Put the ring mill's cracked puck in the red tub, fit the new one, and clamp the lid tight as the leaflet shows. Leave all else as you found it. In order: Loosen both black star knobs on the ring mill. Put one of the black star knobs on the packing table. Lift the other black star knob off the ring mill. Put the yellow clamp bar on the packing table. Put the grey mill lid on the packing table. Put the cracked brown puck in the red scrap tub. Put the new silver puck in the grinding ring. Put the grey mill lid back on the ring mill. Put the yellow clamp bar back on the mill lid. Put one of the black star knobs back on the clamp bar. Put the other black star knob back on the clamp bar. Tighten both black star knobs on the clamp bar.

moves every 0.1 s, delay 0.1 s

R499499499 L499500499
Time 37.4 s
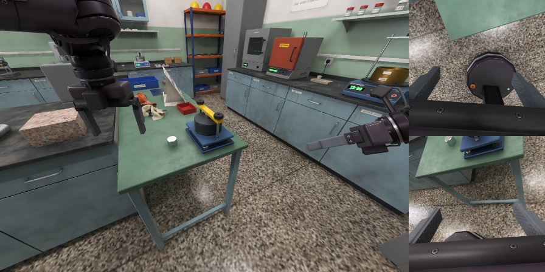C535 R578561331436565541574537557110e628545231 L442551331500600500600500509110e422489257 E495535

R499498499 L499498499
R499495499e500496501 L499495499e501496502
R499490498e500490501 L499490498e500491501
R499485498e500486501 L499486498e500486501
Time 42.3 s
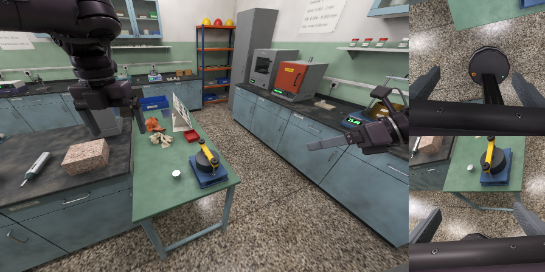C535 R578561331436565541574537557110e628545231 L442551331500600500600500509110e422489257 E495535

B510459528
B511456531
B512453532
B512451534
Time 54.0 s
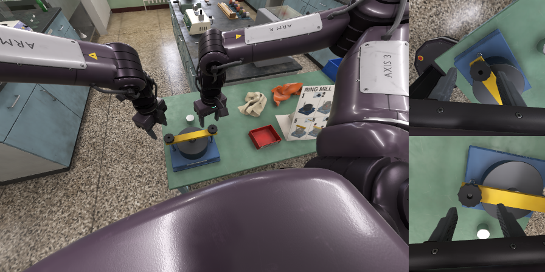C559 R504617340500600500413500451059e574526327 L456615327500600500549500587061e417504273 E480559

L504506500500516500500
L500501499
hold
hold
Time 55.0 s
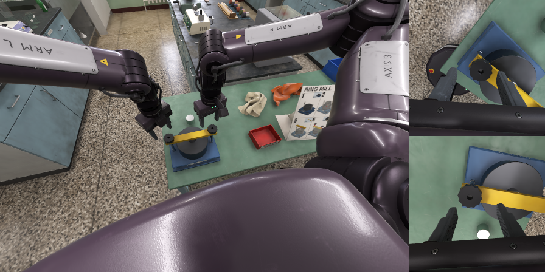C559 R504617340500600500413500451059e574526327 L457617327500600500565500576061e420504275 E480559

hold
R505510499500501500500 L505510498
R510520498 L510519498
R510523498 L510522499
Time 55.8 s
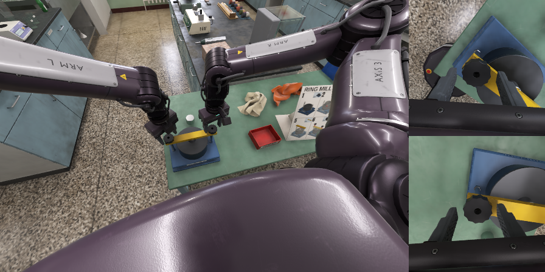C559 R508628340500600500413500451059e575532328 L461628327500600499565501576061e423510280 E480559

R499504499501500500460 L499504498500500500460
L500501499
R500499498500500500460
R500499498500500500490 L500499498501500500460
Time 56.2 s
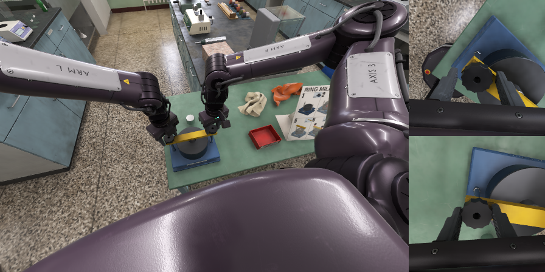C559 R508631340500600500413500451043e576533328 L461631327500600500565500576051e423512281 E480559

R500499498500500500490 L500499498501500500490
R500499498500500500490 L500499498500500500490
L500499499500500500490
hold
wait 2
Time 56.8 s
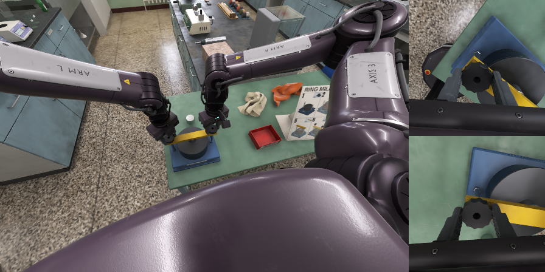C559 R508631340500600500413500451043e575533328 L461631327500600500565500576044e423512281 E480559

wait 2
R500499498500477500500e496494500 L500499499500477500500e489512502
R500499498500454500500 L500499499500454500500e480522504
R501499498500446500500 L500499498500446499500
R501499498500445500500 L500499498500445499500
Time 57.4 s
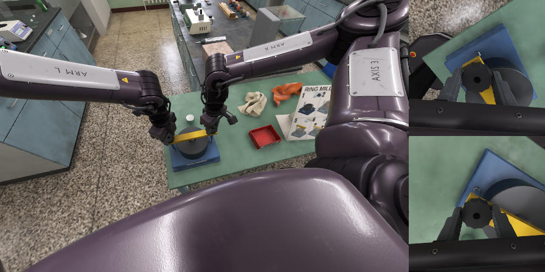C559 R508631339500600500442500418043e575531328 L461630327500600500526500597044e419516282 E480559

R501499499500445500500e494490499 L500499498500445500500
R501499499500446500500 L500499498500445500500
R501499499500446500500 L500499498500445500500
R501499499500445500500e497500501 L500499498500446500500
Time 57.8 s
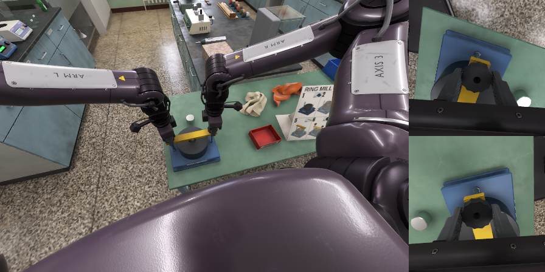C559 R508631339500600500522500402043e573527327 L461630327500600500445500584044e413524283 E480559

R501499500500445500500 L500499498500446500500
R501499500500446500500e498501501 L500499498500446500500e495511501
R501499500500446500500e498503501 L500499498500446500500e497507501
R501499500501445500500 L500499497500445500500
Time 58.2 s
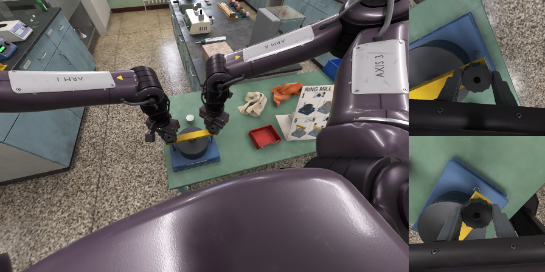C559 R508631339500600500587500450043e573526327 L461630327500600500401500517044e410530283 E480559

R501499500501445500500e498502501 L500499497500445500500
R500499500501446500500 L501499497500446500500e498509501
R500499501501446500500 L501499497500446500500e502500501
R500499501501445500500e498503502 L501499498500445500500e502500501
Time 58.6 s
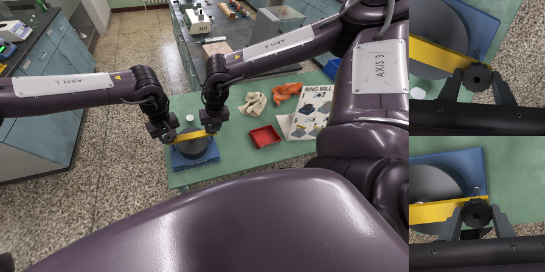C559 R509631339500600499595500531043e573526327 L461630327500600500422500438044e408534283 E480559

R500499500501445500500 L501499498500445500500e502499501
R499499500501446500500 L501499498500446500500e502500501
R499499500500446501500e499503501 L501499498500446500500e501500501
R499499500500445501500 L501499498500446500500e501501501
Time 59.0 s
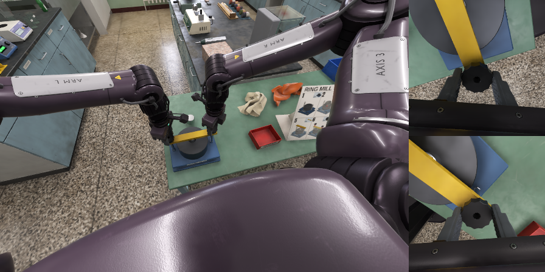C559 R509630339500600500541500591043e572525327 L461630327500600500494500400044e408533283 E480559

R499499500500445501500e497500501 L501499498500446500500e501501500
R499499499500445500500e499504501 L501499498500445499500e501501501
R499499499500445500500 L501499498500445499500e501499500
R499499499500446500515 L501499498500446499514e502500501
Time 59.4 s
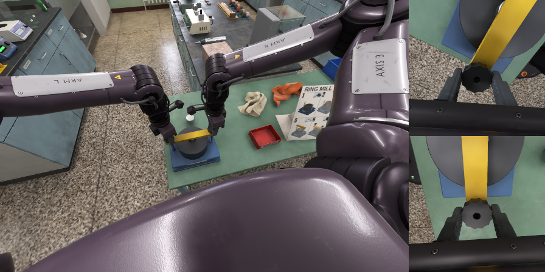C559 R509630339500600500460500591043e573526327 L461630327500600500570500428044e408533283 E480559

R499499499500446500500 L501499499500446500500
R499499498500449500500 L501499499500449500500
R499499498500468500500 L501499499501468499500
hold
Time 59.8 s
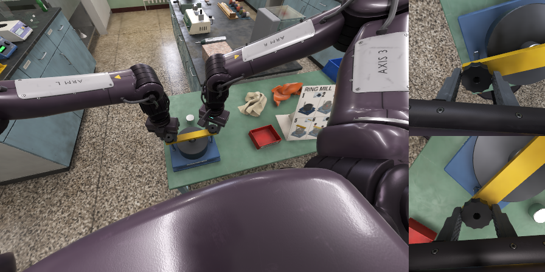C559 R508630339500600500408500538052e571523327 L461630327500600500600500496054e407536283 E480559

R500499499500499500500 L499500498500499500500
hold
hold
hold
R500500498500523500500 L500499499500523500500e504492501
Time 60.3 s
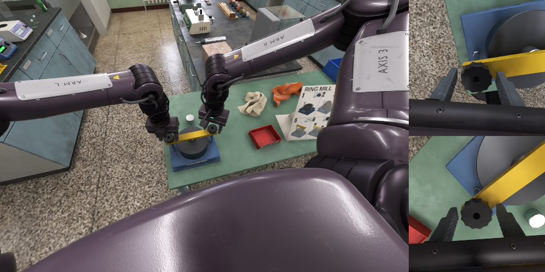C559 R508630340500600500406500535058e571522327 L461630327500600500600500500058e406537283 E480559

R500499498500546500500 L500499499500546500500
R500499499500554500500 L500499499500554500500
R500499499500555500500 L500499499500554500500e507485500
R500499499500554500500 L499500498501554500500
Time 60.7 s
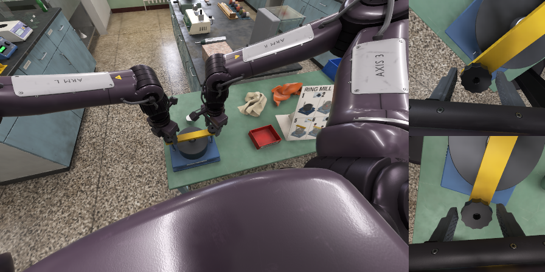C559 R508630340500600500447500585058e573526327 L461630327500600500579499439058e408533283 E480559

R500499499500554500500e501507502 L499499498501555500500
R500499498500555500500 L499499498500555500500
R499499498501555500500 L500499499500554500500
R499500499500554500500 L500500499500554500500e511486500
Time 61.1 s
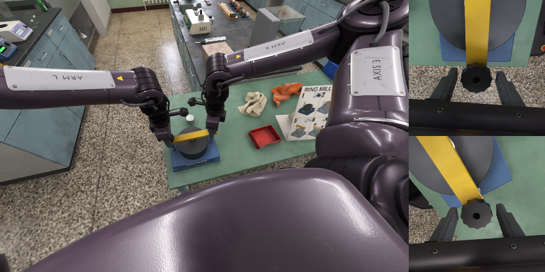C559 R508630340500600500527500596058e575530328 L461630327500600500508500400058e411526283 E480559

R499499499500554500500 L500500499501555500500
R500499499500555499500e499506502 L499499499501555500500
R500499498500555500500 L499499499500554500500
R499499498500554500500 L499499499500554500500
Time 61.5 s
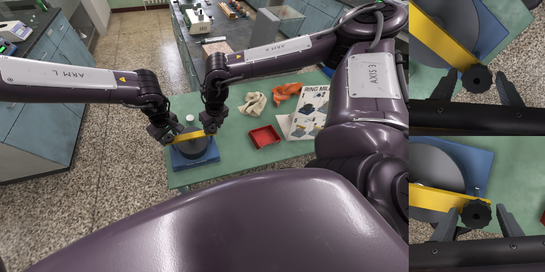C559 R508630340500600500590500544058e576533328 L461630327500600500431500427058e415520282 E480559

R500500498500554500500e499506502 L500499499500554500500e508493500
R500500499500555499500e496497501 L500499499501554500500e503498500
R499499499500554499500 L499500498501554500500e501501501
R498498498500554500500 L498500498500555500500e500502501
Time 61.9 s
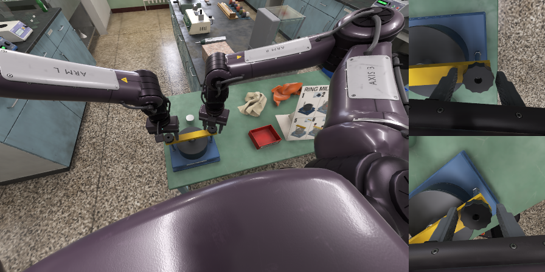C559 R508630340500600500593500463058e576535328 L461630327500600500400500502058e418516282 E480559

R499499498500554500500e499499500 L499499499500555500500e501502501
R501499499500555500500e497495500 L500499499500554500500e503500501
R500499499500555500500 L500499499500554500500e501501501
R499499498500554500500e498503501 L500500499500554500500e499503501
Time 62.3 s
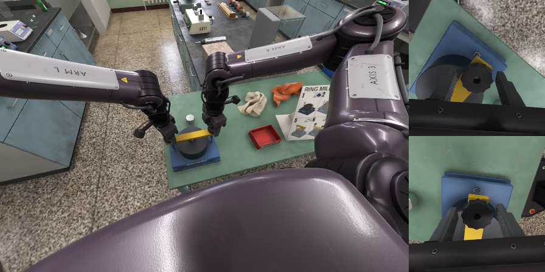C559 R508630340500600500536500407058e576534328 L461630327500600500434500575058e419516282 E480559

R499499498500554499500e496497501 L499500499500555500500e501501501
R499499498500555499500 L499499499500555500500e501500501
R499499498500555500460 L499499498500555500460e501500501
R500499499500554500460e499502501 L500500499500554500460
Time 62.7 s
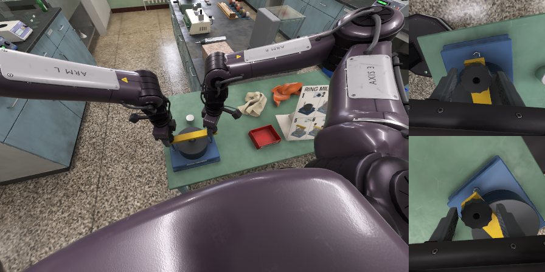C559 R508630339500600500455500411058e576535329 L461630327500600500512500599058e419516282 E480559

R501499499500551500460e497496500 L500500499500550500460
R500499499500531500500 L500499499500531500500
R499500498500510500500 L499499498500511500500
R499499498500502500460 L499499498500502500460
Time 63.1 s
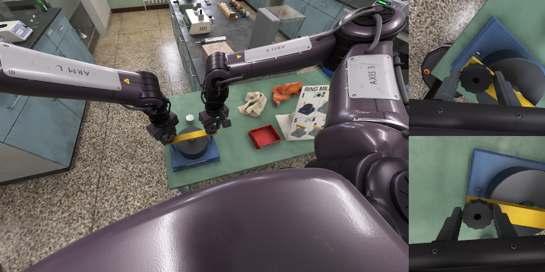C559 R508630339500600500413500451043e576534329 L461630327500600500565501576046e422513282 E480559

R499499499501500500490 L500499500501500499490
R499499499501500500490 L500499500501499499490
R499499499500500500490 L500499500501499499490
hold
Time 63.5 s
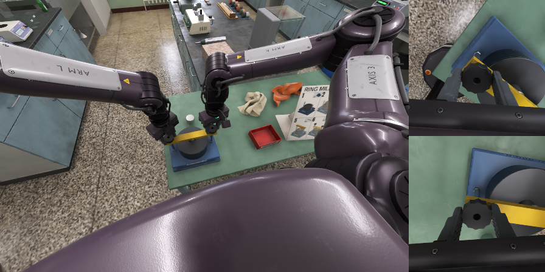C559 R508630339500600500412500452042e576535329 L461631327500600500565500576045e422513282 E480559

hold
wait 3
R500499499500477500500 L500499500501477500500
R500499499500453500500e495493500 L500499500501454500500
R499499499500446500500 L500499500501446499500
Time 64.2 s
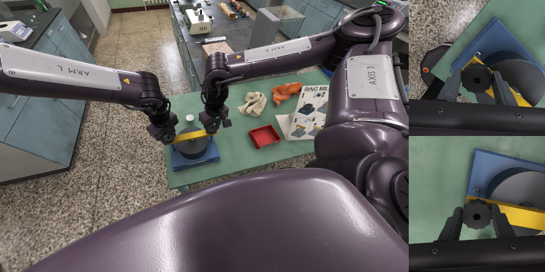C559 R508630340500600500420500440042e576534329 L461631327500600500554500584045e421514282 E480559

R499499499500446500500 L500499500501445500500
R499499498500445500500e495492500 L500499500501444500500
R499499498500445500500 L500499500501445500500
R499499498500446500500e494490499 L500499500501445500500
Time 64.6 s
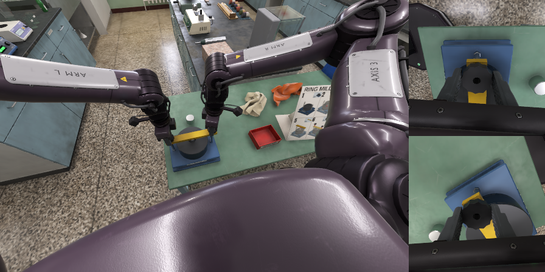C559 R508630340500600500491500400042e575531328 L461631327500600499474500597045e415521283 E480559

R499499498500445500500 L500499500501444500500
R499499498500445500500e494490499 L500499500501445500500
R499499498500445500500 L500499499501445500500
R499499498500446500500e499500501 L500499499501445500500
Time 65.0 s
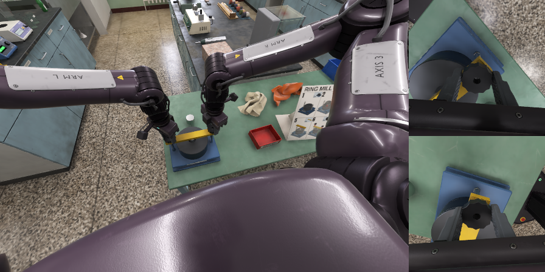C559 R508630340500600500568500426042e573526327 L461630327500600499411500546045e411527283 E480559

R500499498500446500500 L500499499501445500500
R500499498500445500500e499502501 L500499499501445500500e497512501
R500499498500445500500 L500499499500445500500e501503501
R500499498500445500500 L500499499500445500500
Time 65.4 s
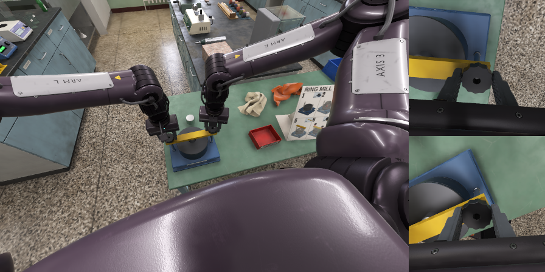C559 R509630339500600500600500500042e573526327 L461630327501600500406501465045e408533283 E480559

R500499498500445500500e499502501 L500499499500445500500e502500502
R500499498500446500500e501506502 L500499499500446500500e503499502
R500499498500446500500 L500499499500446500500e503497501
R500499498500445500500e499502501 L500499499500445500500
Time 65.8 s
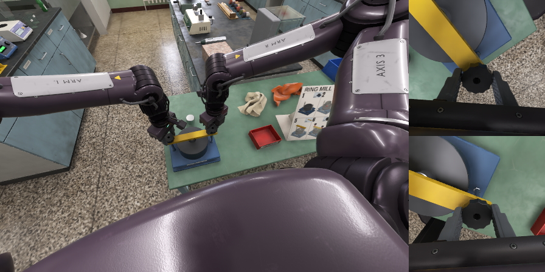C559 R508630339500600500567500574042e573526327 L461630327500600500463501407045e408534283 E480559

R500499498500445500500 L500499499500445500500e504500502
R500499498500446500500 L500499499500445500500
R500499498500446500500e498503502 L500499500500446500500e502500501
R500499498500445500500 L500499500500445500500e502499501
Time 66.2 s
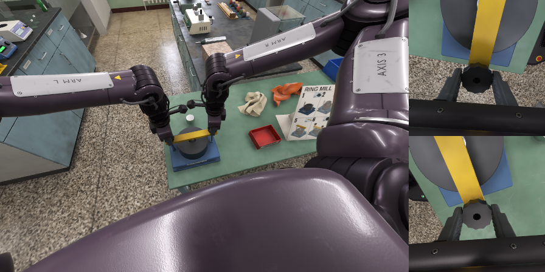C559 R508630339500600500490500600042e573525327 L461630327500600501544501410045e407534283 E480559

R500499498500445500516 L500499500500445499513e503498501
R500499498500445500500 L500499500500445499500
R500499499500449500500 L500499500500450500500e498508501
R500499499500469500500 L500499500500469499500
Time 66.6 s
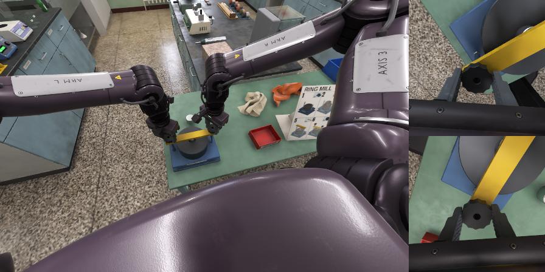C559 R508630339500600500419500559042e572523327 L461630327500600500596500472045e408534283 E480559

R500499499500490500500 L500500498500489499500
hold
hold
hold
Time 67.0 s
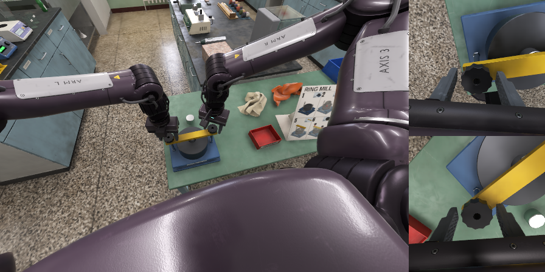C559 R508630339500600500406500535058e571522326 L461630327500600501600500500058e407536283 E480559

hold
R500499498500523500500 L500499499500523500500
R500499498500546500500 L500499499500546500500e507488501
R500500499500554500500 L499499498500554501500
R500500499500554500500 L500499498500555500500
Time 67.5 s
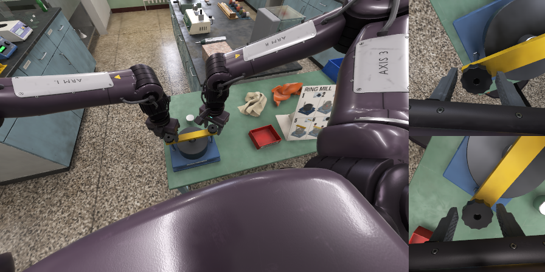C559 R508630339500600500424500565058e573524327 L461630328501600500594500466058e408533283 E480559

R499499499500554500500 L500500499500555500500e509486501
R499499499500555499500 L499500499501554500500
R500499499500555499500 L499499498501554500500
R500499499501554500500e501507502 L500499498500555500500e510486500
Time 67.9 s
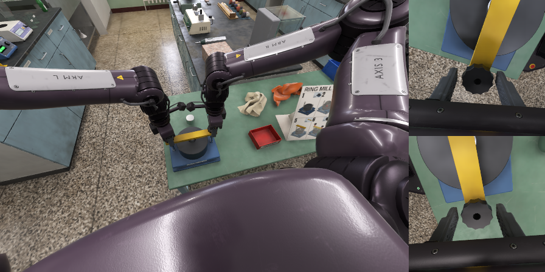C559 R508630339500600500496500600058e574529328 L461630328500600500538500408058e411527283 E480559

R500499498501554500500 L500499499500555500500
R500499498500555500500 L499499499500554500500
R500500499500555500500 L499499498500554500500e513485499
R499500499500555500500 L499499499501555500500
